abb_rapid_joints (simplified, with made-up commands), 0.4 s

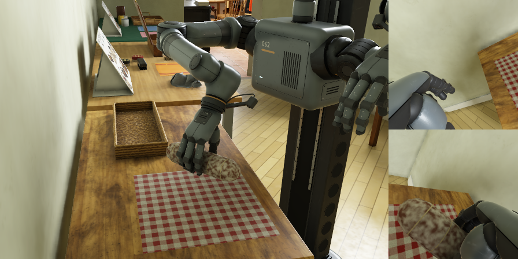R joints 88 28 -76 90 -122 69 -115, 518 144 118, 0 -1 -100, 94 35 0, 46, tips 17 15 123, 26 77 125, 6 77 125, -15 78 121. L joints -22 73 62 128 90 -95 18, 387 463 328, 0 0 -100, -100 2 0, 96, tips 17 12 122, 29 -105 124, 6 -106 125, -18 -106 121. Torso joints 596. Base. Camera 1005 828 578, -51 -76 -40, -83 55 1
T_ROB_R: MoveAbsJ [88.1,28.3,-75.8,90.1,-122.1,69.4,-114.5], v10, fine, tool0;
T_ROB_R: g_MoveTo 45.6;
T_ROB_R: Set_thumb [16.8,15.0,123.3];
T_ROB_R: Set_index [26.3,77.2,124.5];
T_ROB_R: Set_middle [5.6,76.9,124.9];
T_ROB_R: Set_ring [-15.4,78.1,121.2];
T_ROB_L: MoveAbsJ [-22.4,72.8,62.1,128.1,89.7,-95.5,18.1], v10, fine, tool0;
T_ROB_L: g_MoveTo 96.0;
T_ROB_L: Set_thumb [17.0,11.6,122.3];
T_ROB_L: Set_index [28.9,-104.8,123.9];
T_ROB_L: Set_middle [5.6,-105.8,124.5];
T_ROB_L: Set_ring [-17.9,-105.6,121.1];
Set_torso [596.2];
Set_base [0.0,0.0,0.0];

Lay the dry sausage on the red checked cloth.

T_ROB_R: MoveAbsJ [88.9,23.6,-77.5,85.9,-125.7,77.5,-100.3], v50, fine, tool0;
T_ROB_R: g_MoveTo 30.5;
T_ROB_R: Set_thumb [17.3,36.0,119.4];
T_ROB_R: Set_index [26.3,68.0,123.4];
T_ROB_R: Set_middle [5.6,67.4,122.8];
T_ROB_R: Set_ring [-15.2,74.0,120.6];
T_ROB_L: MoveAbsJ [-24.9,68.4,51.9,136.9,83.6,-86.2,18.2], v300, fine, tool0;
T_ROB_L: g_MoveTo 67.9;
T_ROB_L: Set_thumb [17.0,-3.2,123.6];
T_ROB_L: Set_index [27.5,-88.7,124.6];
T_ROB_L: Set_middle [5.6,-91.1,124.5];
T_ROB_L: Set_ring [-16.1,-88.3,121.1];
Set_base [-0.2,0.0,0.0];
